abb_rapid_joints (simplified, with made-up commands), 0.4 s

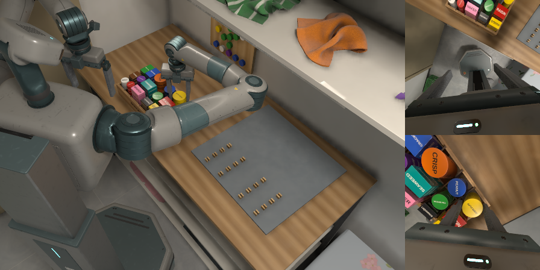R joints 77 43 -82 115 -99 93 61, 542 -200 103, 0 0 -100, 18 -98 0, 62. L joints 111 11 -72 136 -60 90 -52, 284 11 339, 0 0 -100, 0 -100 0, 128. Torso joints 686. Base. Camera -443 -583 1177, 60 17 -79, 28 -96 0
T_ROB_R: MoveAbsJ [77.0,43.0,-81.9,114.9,-99.1,93.1,60.6], v10, fine, tool0;
T_ROB_R: g_MoveTo 62.4;
T_ROB_L: MoveAbsJ [110.8,11.4,-71.6,136.1,-59.9,90.1,-51.9], v10, fine, tool0;
T_ROB_L: g_MoveTo 128.0;
Set_torso [685.9];
Set_base [0.0,0.0,0.0];

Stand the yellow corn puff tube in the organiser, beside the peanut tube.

T_ROB_R: MoveAbsJ [80.2,43.0,-79.9,115.7,-95.1,96.0,61.4], v80, fine, tool0;
